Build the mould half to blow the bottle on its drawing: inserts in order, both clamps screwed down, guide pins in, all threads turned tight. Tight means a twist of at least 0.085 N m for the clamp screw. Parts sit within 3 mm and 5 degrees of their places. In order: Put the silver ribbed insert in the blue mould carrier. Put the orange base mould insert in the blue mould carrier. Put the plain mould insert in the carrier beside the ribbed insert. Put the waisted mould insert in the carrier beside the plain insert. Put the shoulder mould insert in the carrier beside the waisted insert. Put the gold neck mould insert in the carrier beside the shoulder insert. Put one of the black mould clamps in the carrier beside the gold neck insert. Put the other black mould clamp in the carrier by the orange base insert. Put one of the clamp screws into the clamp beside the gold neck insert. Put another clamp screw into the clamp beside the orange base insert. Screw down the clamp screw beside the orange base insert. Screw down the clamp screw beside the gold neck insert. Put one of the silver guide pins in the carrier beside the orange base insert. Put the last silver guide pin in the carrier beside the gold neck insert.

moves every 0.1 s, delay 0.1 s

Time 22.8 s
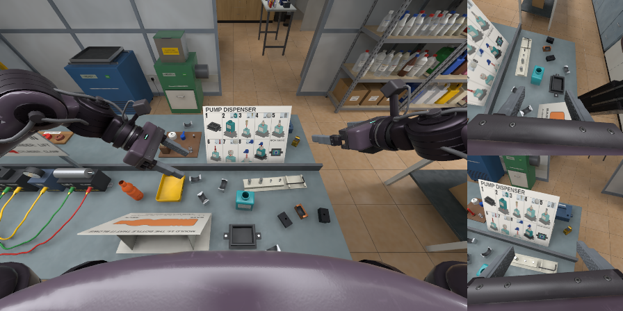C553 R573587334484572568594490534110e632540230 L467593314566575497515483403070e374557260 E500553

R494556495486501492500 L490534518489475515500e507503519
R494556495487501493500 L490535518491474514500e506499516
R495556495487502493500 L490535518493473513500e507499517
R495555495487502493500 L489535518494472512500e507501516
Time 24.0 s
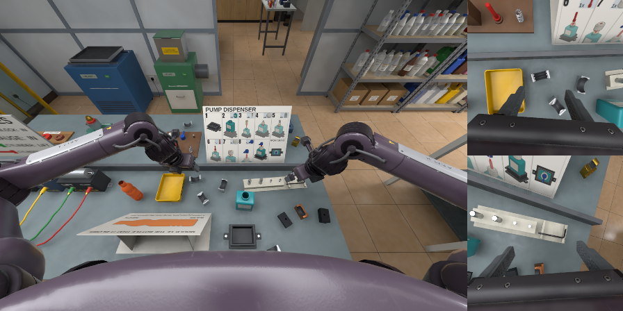C553 R569636331505594534592483535110e626566266 L454643340504596529600496498070e388568282 E500553

L494526511505481504500
R499499499 L495516507504487503500
L497509503502493501500
L499503501501497500500
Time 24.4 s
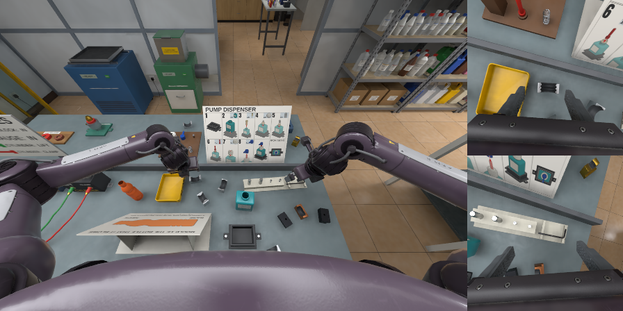C553 R568636331505594534592483535110e626566266 L452652344493594533598500520070e392572285 E500553

hold
hold
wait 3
R500499498 L499499498
hold
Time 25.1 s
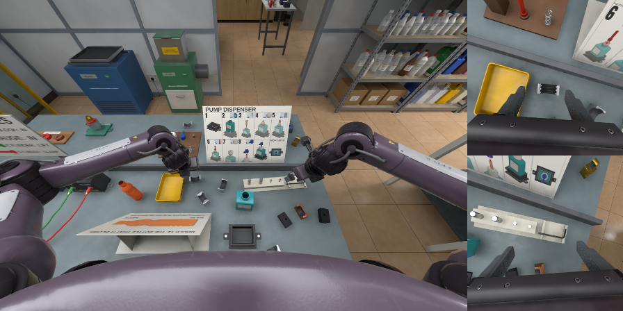C553 R569636331505594534592483535110e626566266 L452652344493594534598500520070e392572285 E500553

hold
L500499499
hold
L501502500
L502507500
L503516501500501500500
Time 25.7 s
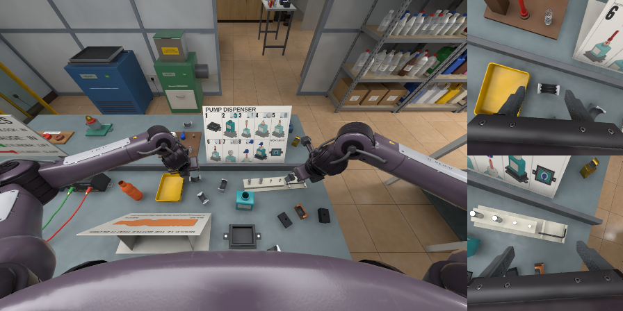C553 R569636331505594534592483535110e626566266 L452653344493594534598500520070e393573285 E500553

L505524502
L504527502
L503525501
L502521500500501500500
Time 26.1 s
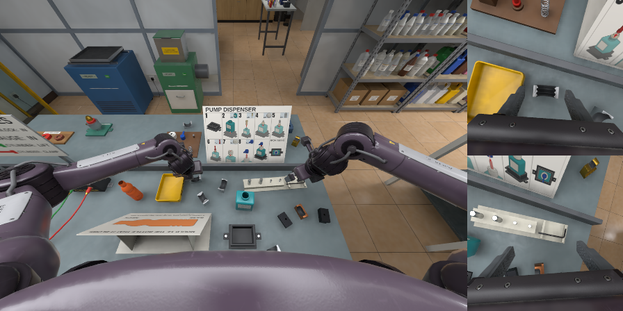C553 R569636331505594534592483535110e626566266 L454663345493594533598500519070e395578286 E500553

L501519499
L500514500
L499509499
L499504498
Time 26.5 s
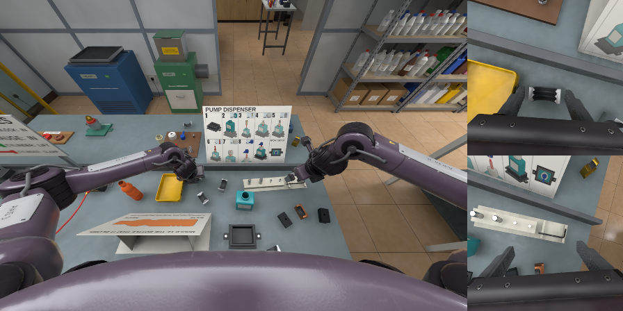C553 R569636331505594534592483535110e626566266 L454671345493594533598500519070e397580286 E500553

L500501499
hold
hold
hold
R499499499500501500460 L499499499500500500460
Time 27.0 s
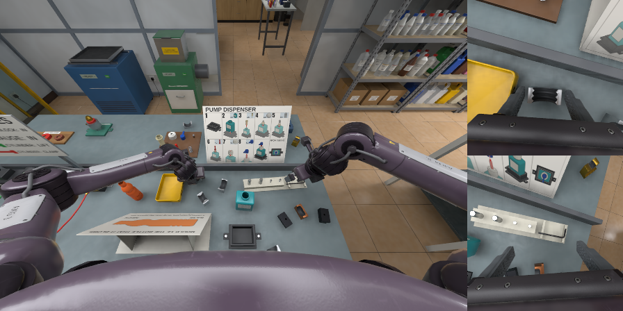C553 R569636331505594534592483535110e626566266 L454672345494594533598500519070e397580286 E500553

L499499499500500500460
L500499499500500500460
R500499499
L500499499500500500460
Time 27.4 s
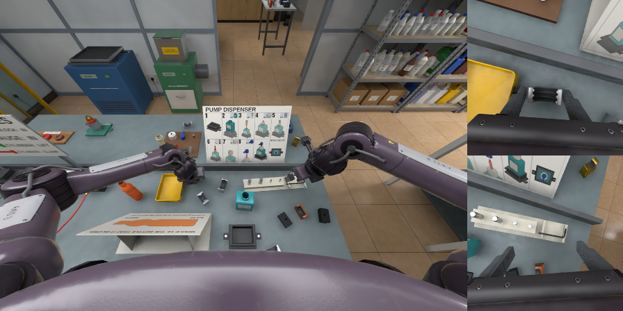C553 R568636331505594534592483534110e626566266 L454672345493594533598500518056e397580286 E500553

L499499499500500500490
L499499499501500500490
L500499499501500500490
L500500499
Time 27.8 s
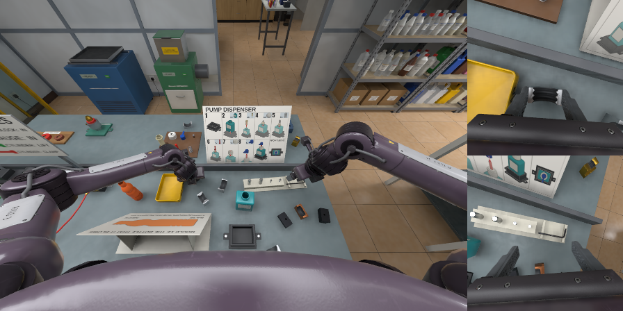C553 R568636331505594534592483534079e626566266 L454672345493594534598500519055e397580285 E500553

hold
hold
hold
R500500498500501500500 L499498499
R500500497500504501500 L499496499
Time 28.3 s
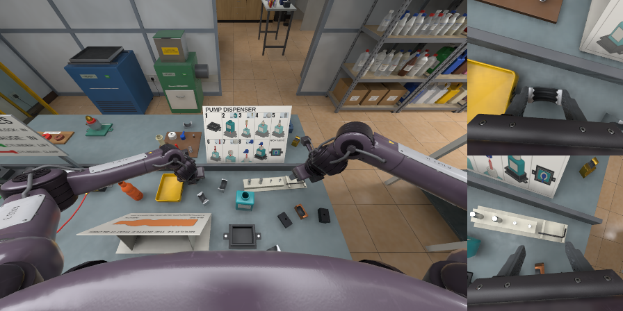C553 R569636331505594534593483534070e626566266 L454672345493594533598500518055e397580285 E500553

R501502493499509502500e500496503 L500490499
R502504489499516503500e500492505 L500483499
R503506486499523504500e499491507 L497476497
R504509483498527504500e498491509 L493470494
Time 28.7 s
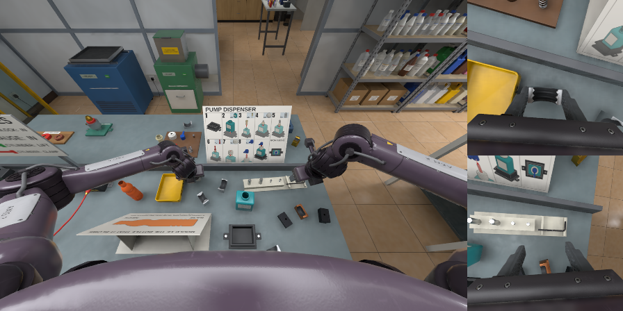C553 R570638326508595531599488511070e626563267 L454665345494594534598500518055e395578285 E500553

R504510482498529504500e497492510 L486465490
R504511481499530504500e497490510 L479463485
R505512481500531504500e495490510 L473463480500500499500
R505512481500531503500e494491512 L469465477
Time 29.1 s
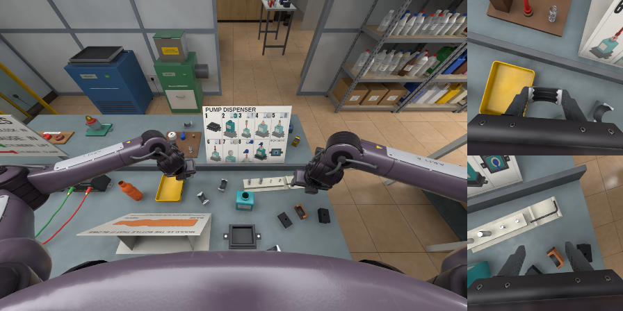C553 R572644319515596524594494465070e625559270 L445649339494594534598499518055e386570278 E500553

R504513481500530502500e494492514 L470469478
R504515482501531502500e492492515 L474475481
R505516482502531501500e492492516 L482482486499500499500
R505516482502531500500e492495517 L490489492
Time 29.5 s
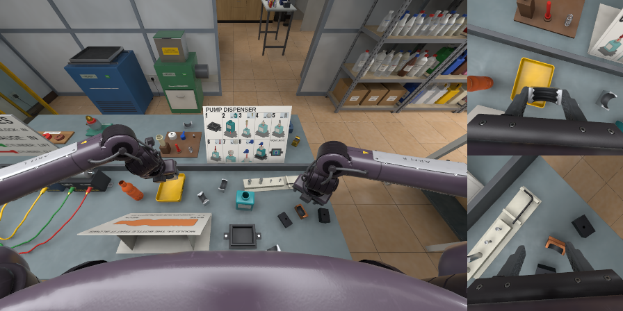C553 R574651311522596516568497426070e622555277 L434638331495594534598498518055e378562267 E500553

R505516484502528500500e491502513 L495495496
R504514486502524500500e495506508 L498498498
R503510488502518500500e495502507
R502506492501510500500e495497507
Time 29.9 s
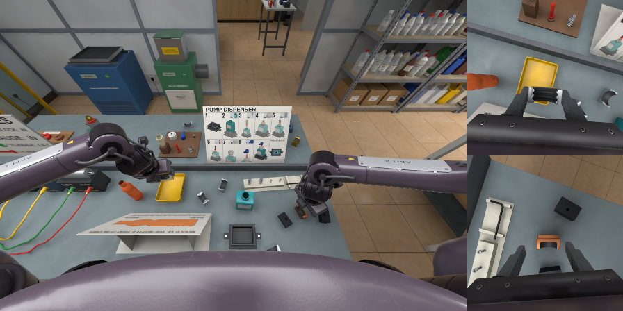C553 R576657305527596510536500407070e620556281 L433637330495594533598498518055e377561265 E500553

R501502496500505500500
R500500498500502500500
hold
hold
R501506500
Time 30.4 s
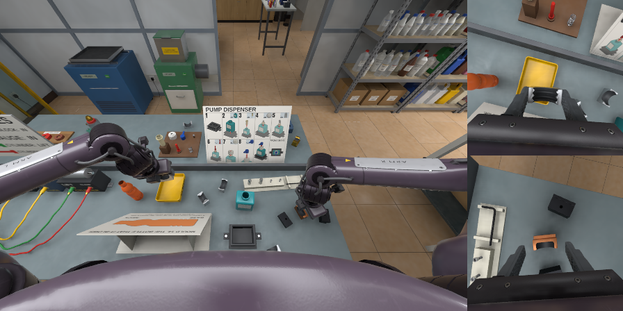C553 R576658304527596509532500405070e619555282 L433637330495594533598498518055e377561265 E500553

R501513500500499500500
R502519500
R502522501500499500500
R501521500
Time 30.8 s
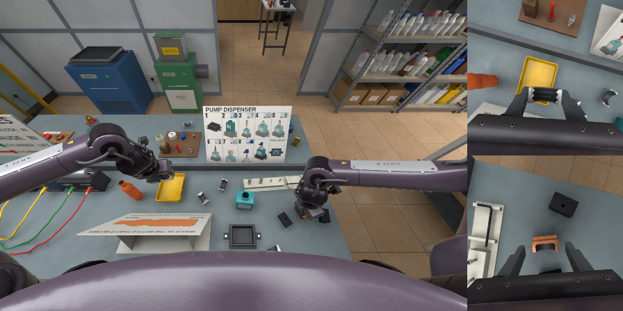C553 R577664305527596509533500406070e618559283 L433637330495594533598498518055e377561265 E500553

R500518499
R500513498
R500508499
hold
